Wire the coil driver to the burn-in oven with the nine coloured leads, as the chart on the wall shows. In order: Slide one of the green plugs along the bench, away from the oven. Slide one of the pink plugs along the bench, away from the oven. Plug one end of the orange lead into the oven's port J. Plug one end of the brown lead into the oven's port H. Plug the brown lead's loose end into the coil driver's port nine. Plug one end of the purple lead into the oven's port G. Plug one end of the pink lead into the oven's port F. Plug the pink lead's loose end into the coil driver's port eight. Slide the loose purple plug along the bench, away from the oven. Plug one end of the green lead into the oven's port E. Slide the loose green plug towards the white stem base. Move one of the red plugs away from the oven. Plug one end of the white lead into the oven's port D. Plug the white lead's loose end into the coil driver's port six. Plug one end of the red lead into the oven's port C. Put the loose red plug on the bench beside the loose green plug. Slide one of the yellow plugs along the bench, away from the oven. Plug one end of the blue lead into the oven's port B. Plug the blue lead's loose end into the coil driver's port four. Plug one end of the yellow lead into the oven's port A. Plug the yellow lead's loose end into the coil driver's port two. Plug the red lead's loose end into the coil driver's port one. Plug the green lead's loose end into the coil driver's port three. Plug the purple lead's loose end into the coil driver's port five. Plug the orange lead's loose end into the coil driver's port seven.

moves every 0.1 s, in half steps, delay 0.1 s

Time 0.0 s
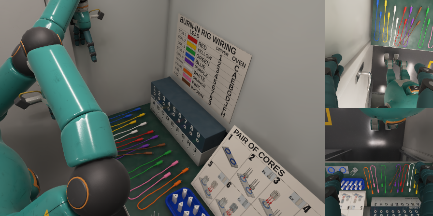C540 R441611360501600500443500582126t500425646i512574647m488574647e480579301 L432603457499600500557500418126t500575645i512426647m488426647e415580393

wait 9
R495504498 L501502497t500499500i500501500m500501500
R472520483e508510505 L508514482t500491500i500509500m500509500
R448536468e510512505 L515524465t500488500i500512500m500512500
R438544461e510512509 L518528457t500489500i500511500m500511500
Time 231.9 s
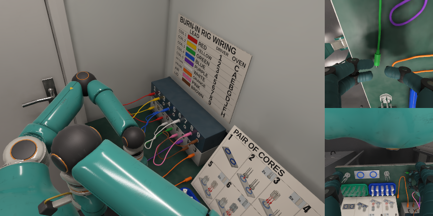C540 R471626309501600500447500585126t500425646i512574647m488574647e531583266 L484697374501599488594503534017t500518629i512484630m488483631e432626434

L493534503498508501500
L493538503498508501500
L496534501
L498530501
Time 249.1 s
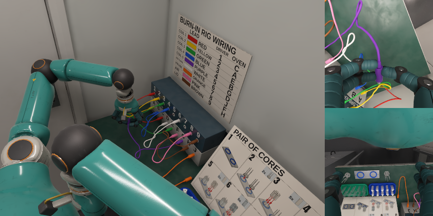C540 R471626309501600500447500585126t500425646i512574647m488574647e531583266 L475665424503599511401502512005t500512628i512491630m488490630e399615434

L568504539501560502500
L570510540501560502500
L569510541503560501500
L565506538502560499500
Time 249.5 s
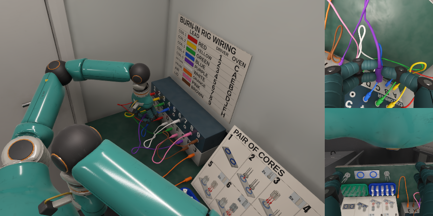C540 R471626309501600500447500585126t500425646i512574647m488574647e531583266 L490666432506600508416501554005t500512628i512491630m488490630e411616435

L559502533502560499500
L552504532503554501500
L547512527503544501500
L538534522502526499500e533508496
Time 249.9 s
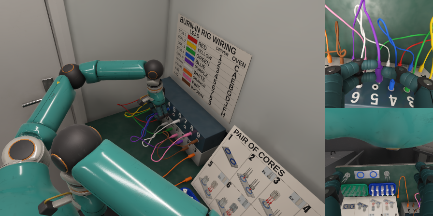C540 R471626309501600500447500585126t500425646i512574647m488574647e531583266 L503667439508600505445500584005t500512628i512491630m488490630e422619435

L530550519
L530542519
L529528519
L519512512
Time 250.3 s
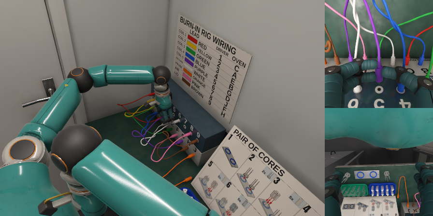C540 R471626309501600500447500585126t500425646i512574647m488574647e531583266 L510676444509599505452500588005t500512628i512491630m488490630e429622434

hold
L500500500
hold
hold
L503500503
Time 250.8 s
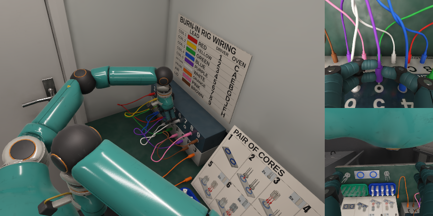C540 R471626309501600500447500585126t500425646i512574647m488574647e531583266 L511677445509599505452500587005t500512628i512491630m488490630e432623434

L508500505501502502500
L510500505
L512500504
L512500504498500501500t500486491i500511493m500513493
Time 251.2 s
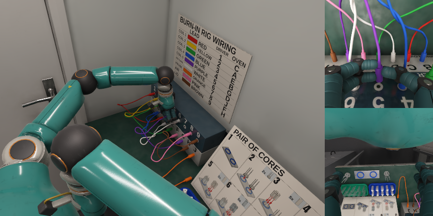C540 R471626309501600500447500585126t500425646i512574647m488574647e531583266 L512677446509599505452500588005t500512628i512491630m488490630e433623433

L513500506
L513502506
L511502507
L514502508
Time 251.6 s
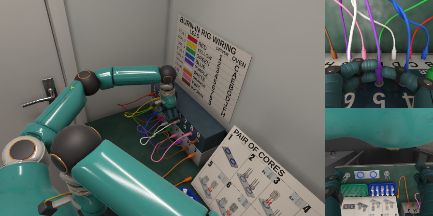C540 R471626309501600500447500585126t500425646i512574647m488574647e531583266 L514677447508600504452500588004t500512628i512491630m488490630e436624432

L516502509
L517502511
L519502512
L519502512
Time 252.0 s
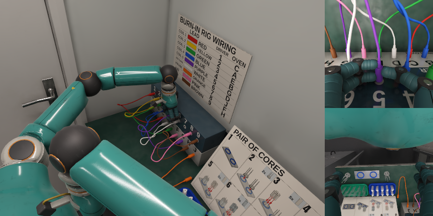C540 R470626308501600500447500585126t500425646i512574647m488574647e531583266 L516677448508600504453500588005t500512628i512491630m488490630e438624432

L517502511502500499500
L516502509
L511502507
L508502505
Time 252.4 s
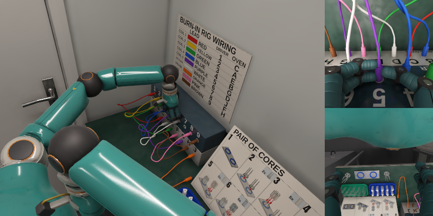C540 R470626308501600501447500585126t500425646i512574647m488574647e531583266 L516677448508600504453500588005t500512628i512491630m488490630e439624431

L505502502
L502502499
L502502499
L502502499
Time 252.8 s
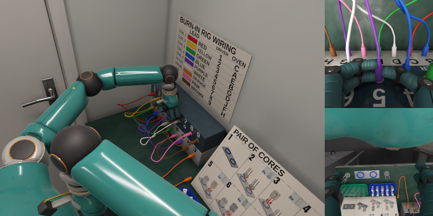C540 R471626309501600500447500585126t500425646i512574647m488574647e531583266 L516677448509599505453500588005t500512628i512491630m488490630e438624432

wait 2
Lt500487492i500510494m500512494
Lt500493496i500505497m500506497
Lt500501500i500497500m500498500
Lt500504501i500494501m500495500
Lt500505501i500494501m500494500
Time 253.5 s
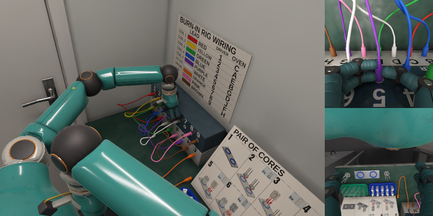C540 R471626309501600500447500585126t500425646i512574647m488574647e531583266 L516676448509600505453500588007t500513629i512489630m488489630e437624432

hold
Lt500504501i500498500m500494501
Lt500504501m500493502
L500496500m500493503
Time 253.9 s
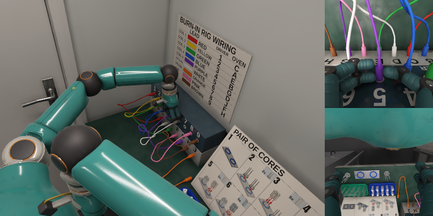C540 R471626309501600500447500585126t500425646i512574647m488574647e531583266 L516676448509599505453500588012t500515629i512484631m488488629e438624432

L497476499t500504502m500492503
L492452490m500494503
L485430478499500498500t500499500m500500501
L488430457t500498499m500503499e483464496
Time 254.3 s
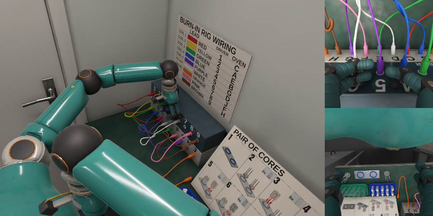C540 R471626309501600500447500585126t500425646i512574647m488574647e531583266 L515669446509600505453500588020t500519630i512484631m488481632e437622431

L502452431m500504499
L516476411500500500500
L524490404t500499500
L526496403497500499500
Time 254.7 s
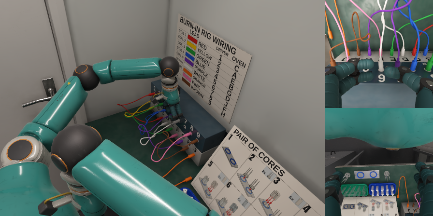C540 R471626309501600500447500585126t500425646i512574647m488574647e531583266 L516660430510599505453500588016t500517629i512484631m488484631e436616430

L526502403e530492484
L526506403e533490481
L526510403499500498500e537494480
L526518405e541500478
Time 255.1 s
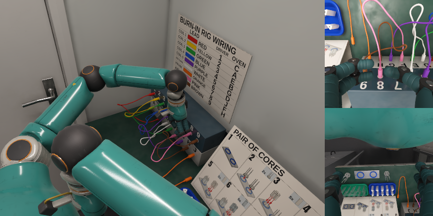C540 R471626309501600500447500585126t500425646i512574647m488574647e531583266 L522660409510599504453501588015t500517629i512484631m488484631e443615427

L528526409e545508477
L526542420497500499500e545512477
L524566440
L519582461
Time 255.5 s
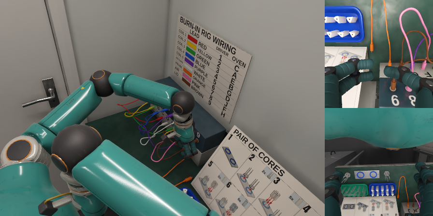C540 R471626309501600500447500585126t500425646i512574647m488574647e531583266 L527666392511599504452502588015t500517629i512484631m488484631e453616422

L516592479
L511590489499500498500
L507574495
L506548498
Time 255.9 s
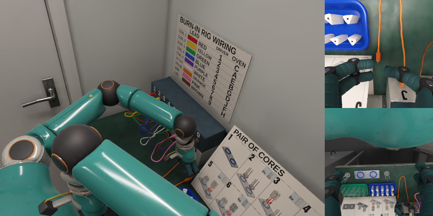C540 R471626309501600500447500585126t500425646i512574647m488574647e531583266 L530687385512599503452503588015t500517629i512484631m488484631e458625421

L504522499
Le498498501
hold
hold
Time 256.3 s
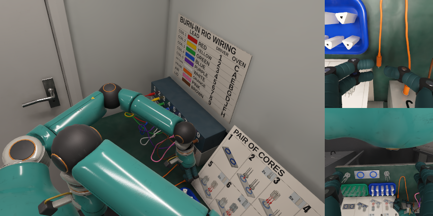C540 R471626309501600500447500585126t500425646i512574647m488574647e531583266 L531692385512599503452503588015t500517629i512484631m488484631e459628421

L501512502491506505500t500501500i500499500m500499500
L501524504482514515500
L504534505474520522500
L507540506471522526500
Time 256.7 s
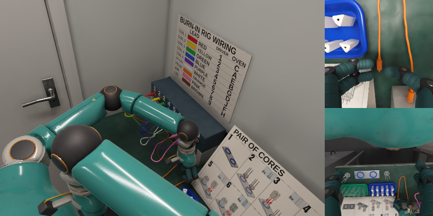C540 R471626309501600500447500585126t500425646i512574647m488574647e531583266 L531695386504600494458508590017t500517629i512484631m488484631e460631420

L506540504476520522500
L503536503486514514500
L501530502492508507500
L499522503497504503500
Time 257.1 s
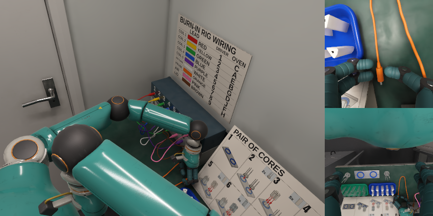C540 R471626309501600500447500585126t500425646i512574647m488574647e531583266 L531703386489597479468517593017t500517629i512483631m488484631e465639416

L498514505
L496508508503500497500
L492504514511494489500e478484521
L485502518518490485500
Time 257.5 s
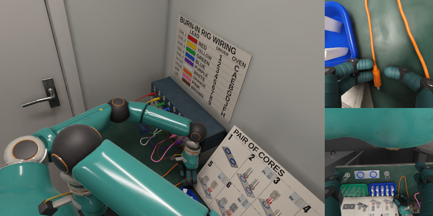C540 R471626309501600500447500585126t500425646i512574647m488574647e531583266 L531706387490597480469516594017t500518629i512483631m488484631e465641416

L484500521521490482500
L486504520520490480500
L489504517516492481500
L493502511514496486500
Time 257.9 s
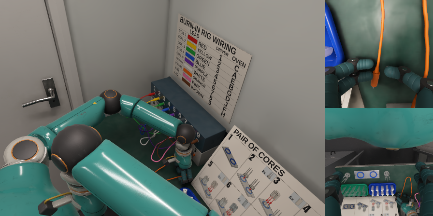C540 R471626309501600500447500585126t500425646i512574647m488574647e531583266 L528707392505600494463507593017t500517629i512483631m488483631e458637422

L498500505508498493500
hold
hold
L500500500500500500500
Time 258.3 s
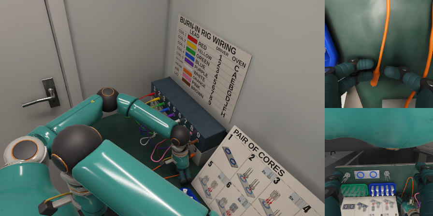C540 R471626309501600500447500585126t500425646i512574647m488574647e531583266 L528707393510600500462504593017t500517629i512483631m488483631e455636424

Lt500501500
hold
L504500499502506499500
L511500500501512497500
L515500501503518497500
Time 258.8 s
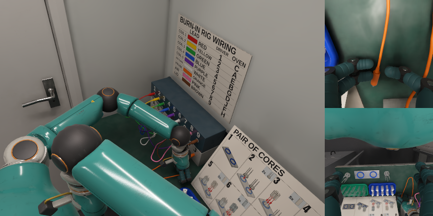C540 R471626309501600500447500585126t500425646i512574647m488574647e531583266 L528707393510599500465503594018t500518629i512483631m488483631e455636424

L517500500503520497500
L513504500501514497500
L506510500501506497500
L503510501t500500501
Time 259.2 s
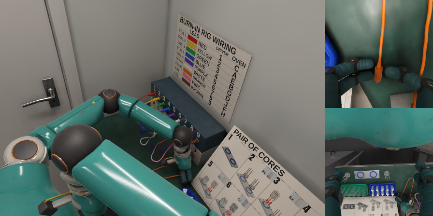C540 R471626309501600500447500585126t500425646i512574647m488574647e531583266 L531707393512599500476503597018t500518629i512483631m488483631e456637423

hold
hold
Lt500498500i500501501m500502500
Lt500495500i500504501m500505500
L500506500m500505500
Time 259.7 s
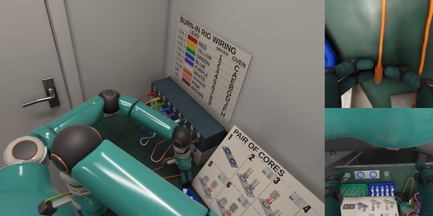C540 R471626309501600500447500585126t500425646i512574647m488574647e531583266 L531708393513599500476503597016t500517630i512484630m488484631e456637423

Lt500496500i500504501m500505500
L501508502t500501500i500504501m500501500
Li500504501
L499508503i500504501m500500499
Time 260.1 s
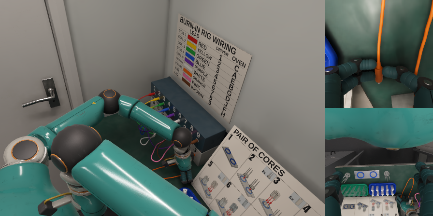C540 R471626309501600500447500585126t500425646i512574647m488574647e531583266 L532708393513599500476503597009t500514629i512489630m488488631e457637423

Lt500496498i500501500m500505498
L499510503t500490495i500505497m500509495
Lt500485491i500509495m500513493
L499508503t500485491i500510495m500513493
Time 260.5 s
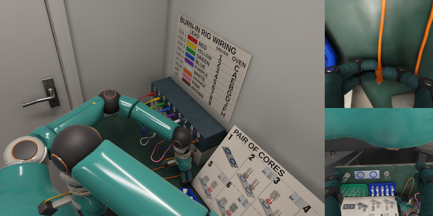C540 R471626309501600500447500585126t500425646i512574647m488574647e531583266 L532708393513599500476503597007t500513629i512490629m488489630e457637423

hold
L499508503i500510495
Lm500513493
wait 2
L498482501
L495460498
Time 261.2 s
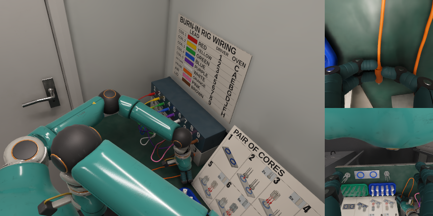C540 R471626309501600500447500585126t500425646i512574647m488574647e531583266 L531708393513599500476503597005t500512628i512491629m488489630e457637423

L483440489500496500500
L469432480500494500500
L466426477500492500500
L469422480500492500500e481454505
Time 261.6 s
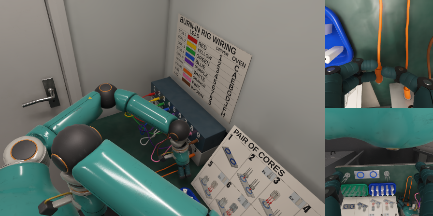C540 R471626309501600500447500585126t500425646i512574647m488574647e531583266 L527695390513599501473503596005t500512628i512491629m488489630e454632425

L472418487501492502500e484452504
L474416495501492502500e483456500
L474422512500492500500e472462506
L471430532500492500500e465464509
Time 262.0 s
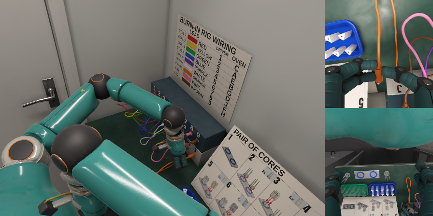C540 R471626309501600500447500585126t500425646i512574647m488574647e531583266 L521677388513599502467502595005t500512628i512491629m488489630e450622425

L471442554501492502500e460474513
L475458569501492502500
L483476581500494500500
L490490587502494499500
